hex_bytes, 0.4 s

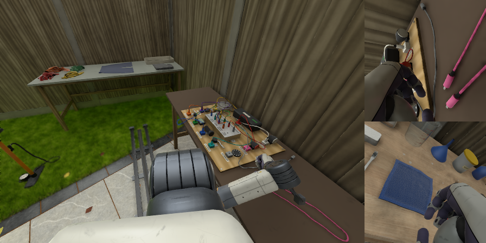R 383 366 -526, 0 100 0, 100 0 9, 6, tips 18 32 106, 18 62 108, 7 44 74, -10 40 66, -22 39 59. L 345 571 394, -32 86 39, -77 0 -63, 10, tips 17 -28 106, 18 -64 107, 6 -44 74, -10 -40 66, -21 -39 60. Base. Head 85 36. Camera 1430, 0 59 81, 100 0 0

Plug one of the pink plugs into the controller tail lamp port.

800800800800800800EE080080080080080080080080080080080080080080080088C84B92C7FD5627F8E6B80181080B7F17CF8157F880080180E8027FD800800800800800800800800
